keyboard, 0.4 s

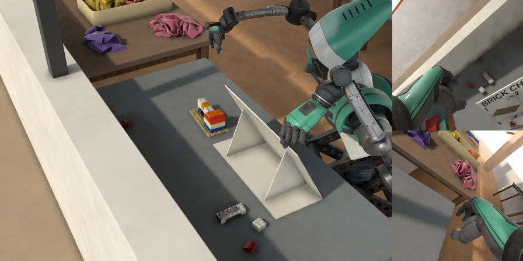R 92 1054 1895, 1 100 0, -42 0 91, 24, tips 15 20 125, 16 74 125, 6 43 74, -10 40 66, -21 39 60. L 278 852 1006, 0 100 0, 89 0 45, 26, tips 15 -19 124, 15 -75 125, 6 -43 74, -10 -40 66, -22 -39 60. Base. Camera 1189, 0 63 78, 100 0 0

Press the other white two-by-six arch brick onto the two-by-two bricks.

L> x1 B -8 44 -5.6
